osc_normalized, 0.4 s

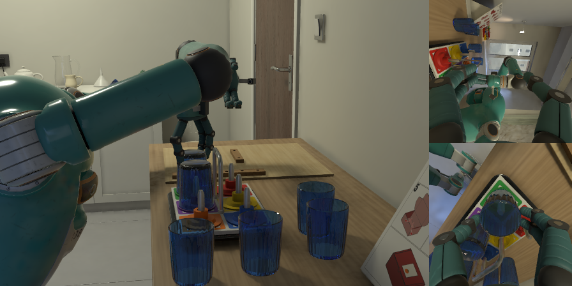R 391 147 126, -2 -1 -100, 70 71 -2, 66, tips 0 -43 145, 12 41 147, -12 41 147. L 526 331 268, 0 -100 0, 0 0 100, 80, tips 0 49 145, 12 -48 147, -12 -48 147. Base. Camera 296 -1071 436, 12 97 -22, 99 -12 -1

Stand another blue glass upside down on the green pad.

[0.089, -0.081, 0.192, 0.000, 0.000, 0.000, -0.22, 0.000, -0.034, 0.000, 0.000, 0.031, 0.000, 0.000, 0.031, 0.000, -0.055, -0.179, 0.035, 0.000, 0.000, 0.000, -0.28, 0.000, 0.000, 0.000, 0.000, 0.000, 0.000, 0.000, 0.000, 0.000, 0.000, 0.000, 0.000]
